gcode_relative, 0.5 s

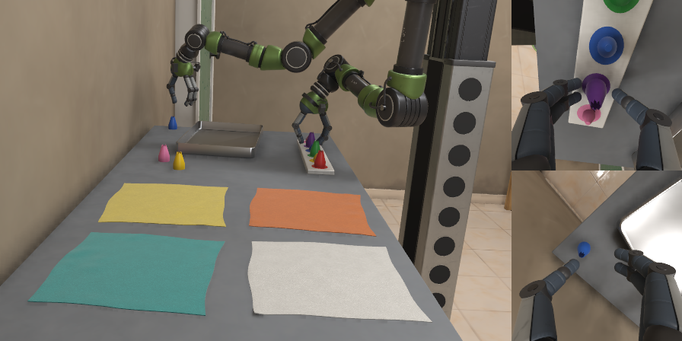R 717 -336 108, 0 1 -100, -82 58 1, 50, tips 0 -34 145, 12 33 146, -12 33 146. L 271 -107 37, 0 0 -100, 99 13 0, 43, tips 0 31 145, 12 -29 146, -12 -30 147. Base. Camera 489 1510 397, -3 -96 -28, -100 1 5

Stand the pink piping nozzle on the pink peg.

T2 G91 G1 X0.0 Y-0.7 Z38.3 A0.0 B0.0 C0.0 S43.7
